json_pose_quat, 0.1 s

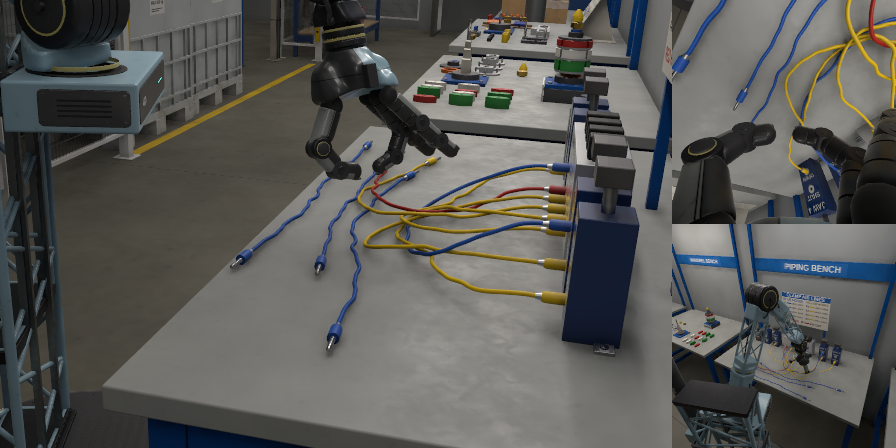R 513 -286 967, 20 -15 -97, 91 39 13, 19, tips 0 -22 158, 30 123 159, 0 21 160, -30 123 159. Base. Camera 368 -1426 1293, 9 94 -33, 100 -8 4
{"arm": {"position": [0.513, -0.286, 0.967], "rotation": [0.125, 0.552, 0.825, -0.005], "gripper": 0.019, "thumb": [0.000, -0.022, 0.158], "index": [0.030, 0.123, 0.159], "middle": [0.000, 0.021, 0.160], "ring": [-0.030, 0.123, 0.159]}, "base": [0.000, 0.000, 0.000]}

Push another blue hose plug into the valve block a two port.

{"arm": {"position": [0.466, -0.316, 0.944], "rotation": [0.106, 0.633, 0.766, -0.032], "thumb": [0.000, -0.023, 0.159], "index": [0.030, 0.125, 0.157], "middle": [0.000, 0.021, 0.161], "ring": [-0.030, 0.125, 0.156]}}
